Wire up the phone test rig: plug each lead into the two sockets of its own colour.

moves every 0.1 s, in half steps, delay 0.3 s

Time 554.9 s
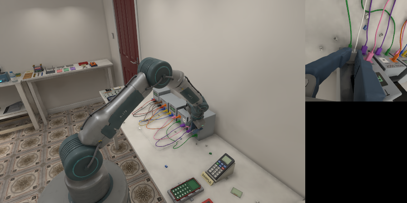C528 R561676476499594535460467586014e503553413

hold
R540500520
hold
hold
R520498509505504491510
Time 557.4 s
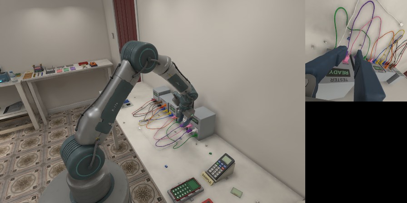C528 R537657476489594533438467571026e488536408

R369504555495428507500
R372512556495428507500
R380530557495426507500
R388548558495426505500
R402564553495430505500
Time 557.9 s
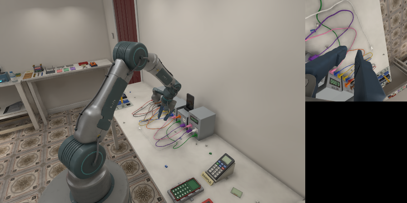C528 R505657490469594515410466526026e479537419

R413572549494436503500
R431574536496450503500
R446570526498464502500
R462560513500478502500
R473546507500488500500
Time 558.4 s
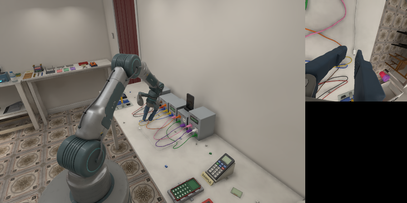C528 R480672505464593488412463472026e471553440

R486526502
hold
hold
hold
hold
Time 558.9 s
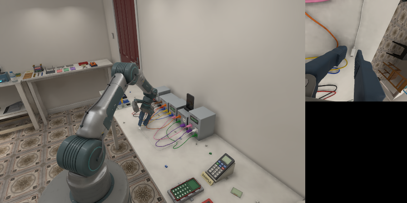C528 R473684508466592482417461460026e467565449

hold
R499496496
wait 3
R492516491500496500487
R485532486500492500500
R484536487
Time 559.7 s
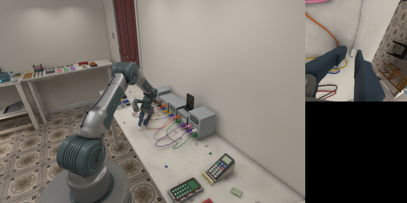C528 R473684508466592482417462460026e467565449

R491526493
R493518497502500500500
R495516497
R495514497
R497514496
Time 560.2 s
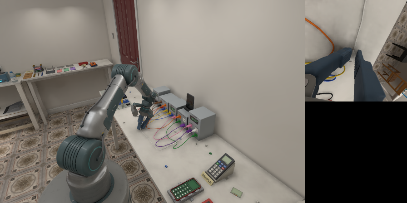C528 R470691506466592481418461457013e466568451

hold
R495512495
R495512495
hold
hold
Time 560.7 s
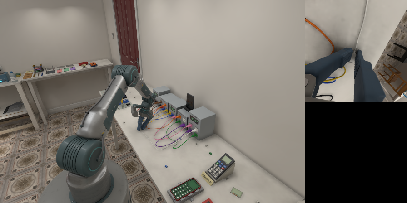C528 R470693506467593482418463457012e466569452

R495512495498500502496
hold
hold
hold
hold
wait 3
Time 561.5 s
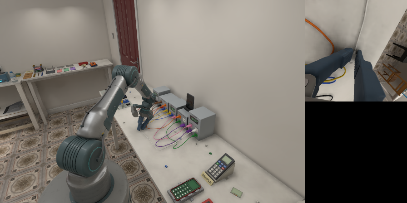C528 R470693506466592482418462457010e466569452

R495506495
R495496495
R495480495
R497464494
R499460496
hold
R500492498
hold
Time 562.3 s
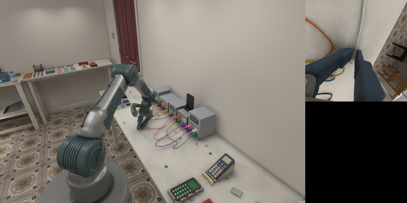C528 R470690506466592482418462457010e466567451

hold
R493492473
R487486447
R479484424500498500500
R474490417502496498500
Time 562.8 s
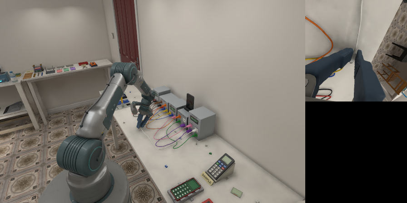C528 R470687506466592482418462457010e466565450

R469496414502496498500
R464500417502498498500
R460506432502500498500
R455512449501504496500
R456516471501508496500
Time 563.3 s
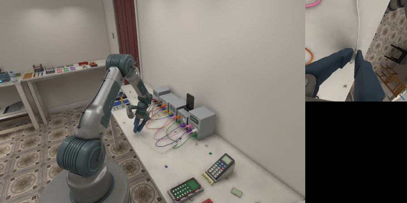C528 R464685489468593482419463455010e463552443

R463516484502510498500
R479510493
R491504495500502500500
hold
hold
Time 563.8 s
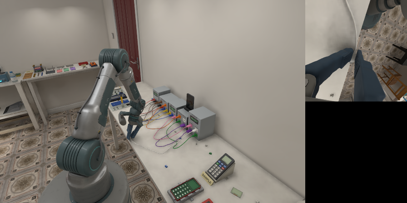C528 R454689478470594485416466458010e458547440

R500496498
R500500500
R501506504
R499510504
R498510502
R498510500
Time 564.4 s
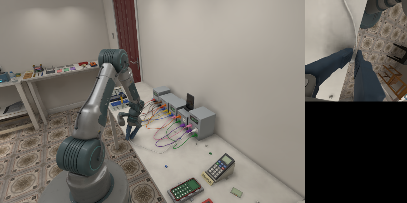C528 R453690478470594485415466459010e458547441

R500508498
R500506498
hold
hold
R500502498500500500503
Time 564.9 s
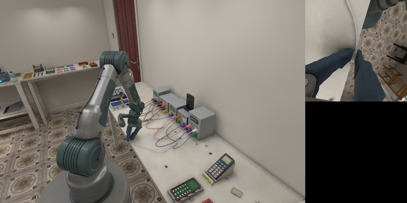C528 R453693479470594485415466459010e458550443

hold
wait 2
R500504498503500493500
R500508498509500484500
R500510498514500475500
R499510496513500471500
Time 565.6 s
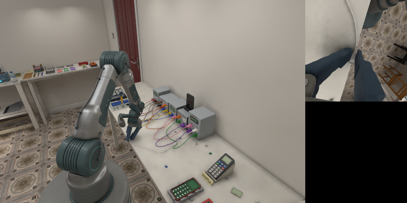C528 R453693479470594485415466459012e458550443

R502510498513500469500
R504510497513500471500
R502510500512500478500
hold
hold
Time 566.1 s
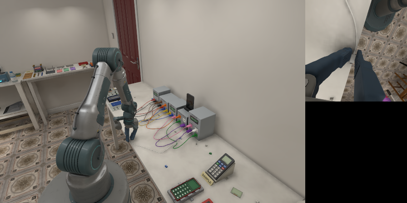C528 R454694479490599494411489457013e450545441

hold
R500500498500500502503
R500498498
hold
R500498498
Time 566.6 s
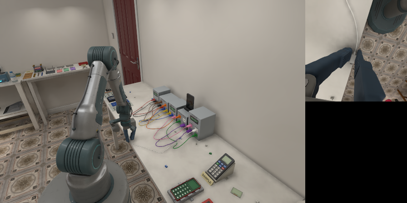C528 R454695480500600500410500456013e447544440

R501498496
R501500494
R501502492
hold
R501504494
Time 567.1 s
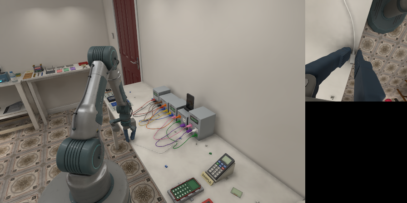C528 R454694480500600500410500456016e447543440

hold
hold
hold
R499498494
R499494494
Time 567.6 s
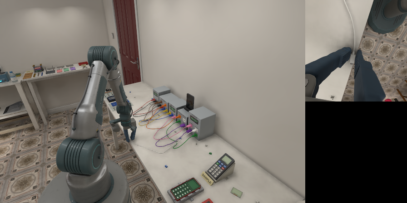C528 R454695480500600501410500456015e447543440

R499494494
R501494494
R501498494
R501502496
R500504498
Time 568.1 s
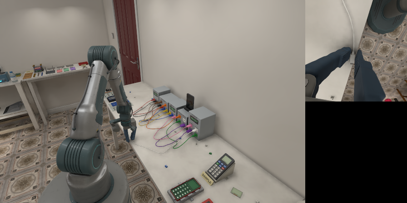C528 R454694479500600500410500456016e447543440

R500504498
hold
hold
R498504498500500500500
R498504498500500500492
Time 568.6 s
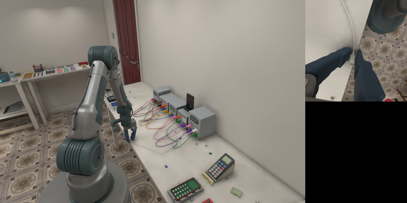C528 R455694479500600500410500457015e447543440

R498504498500500500492
R498504498500500502492
R497502496500500502494
R497502496500500500494
R497502496500500500494
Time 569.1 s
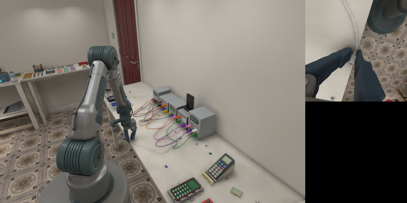C528 R455695479501600500410501457012e447543440

hold
hold
R497500496
R499498496
R499490494
